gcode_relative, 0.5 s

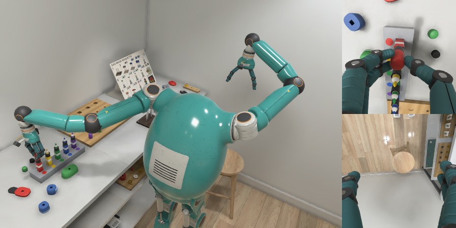R 361 -90 1233, 0 0 -100, 0 100 0, 126, tips 0 -75 146, 12 74 147, -12 74 147. L -449 593 918, 3 -7 -100, -2 100 -7, 14, tips 0 16 145, 12 -15 146, -12 -16 147. Base. Camera -1047 -434 1896, 74 39 -55, 52 -85 9

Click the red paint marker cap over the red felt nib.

T2 G91 G1 X5.4 Y-0.3 Z21.9 A0.0 B0.0 C0.0 S29.4
T2 M100 (thumb) 0.0 8.8 0.6
T2 M100 (index) 0.0 -9.6 0.7
T2 M100 (middle) 0.0 -8.0 0.7
